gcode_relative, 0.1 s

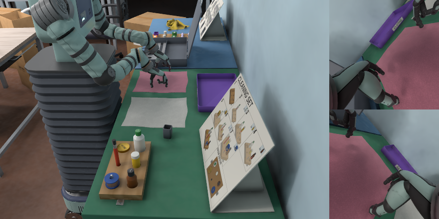R 365 93 28, -1 0 -100, 100 7 -1, 42, tips 13 2 104, 13 77 105, 5 37 63. L 372 290 27, -1 0 -100, -99 13 1, 43, tips 13 -2 105, 13 -77 105, 5 -37 63. Base. Camera 522 -1268 763, -8 84 -54, 100 7 -4

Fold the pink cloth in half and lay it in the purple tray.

T1 G91 G1 X0.3 Y-0.3 Z-2.3 A0.0 B0.0 C0.0 S42.5
T2 G91 G1 X0.0 Y0.0 Z-2.5 A0.0 B0.0 C0.0 S43.1
